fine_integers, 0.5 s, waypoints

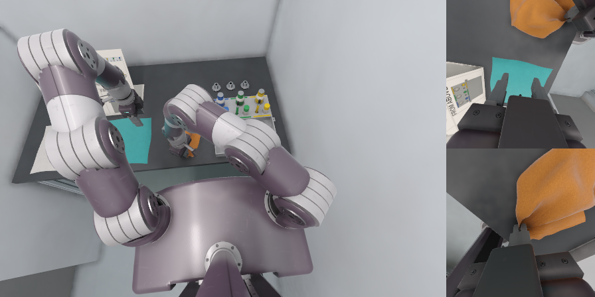R 362 138 22, 0 0 -100, 87 -50 0, 2. L 480 299 168, -1 0 -100, -100 0 1, 50. Base. Head -6 66. Camera 3 -3 854, 40 -4 -91, -10 -100 0
36214,13824,2227,27185,15695,3,231,47959,29883,16816,22168,-22238,-104,5043,0,0,0,-990,11510

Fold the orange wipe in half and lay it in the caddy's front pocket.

36128,13744,2145,27189,15725,-158,2031,47971,29903,16816,22181,-22235,-92,5043,-11,-12,0,-986,11505
